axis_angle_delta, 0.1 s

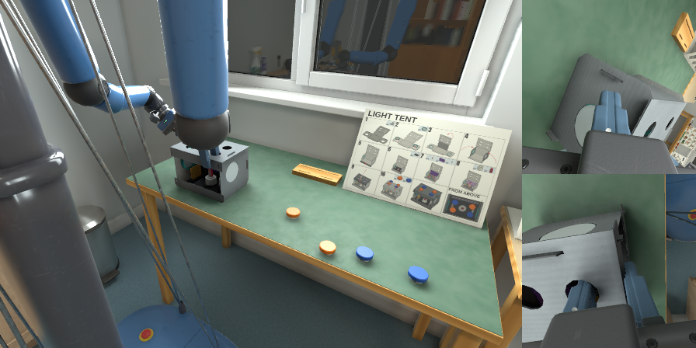R 378 50 136, 14 0 -99, -99 -1 -14, 34. L 486 250 129, 25 -66 -71, 25 -66 71, 0. Base. Camera -240 -523 528, 75 47 -47, 53 -84 2

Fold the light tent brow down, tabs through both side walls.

right position: 0.1 0.0 -0.2; rotation: -0.16 -0.99 -0.03 1.0; gripper: 2.9
left position: 0.1 0.0 0.0
base: 0.0 0.0 0.0
